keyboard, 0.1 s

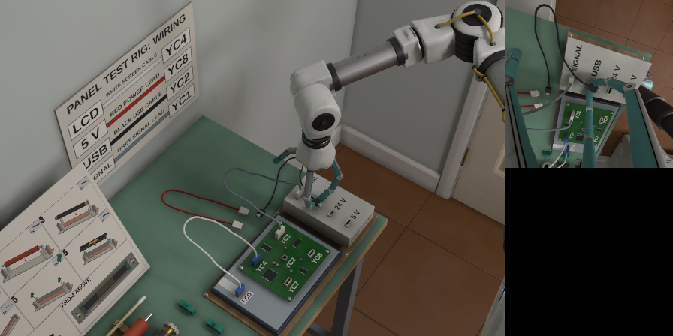R 144 1368 1021, 4 100 -1, 63 -3 -78, 93, tips 0 -132 181, 12 7 200, -10 7 200. Base. Camera 1437, 0 78 63, 100 0 0

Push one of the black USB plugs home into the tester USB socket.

> r1 x15
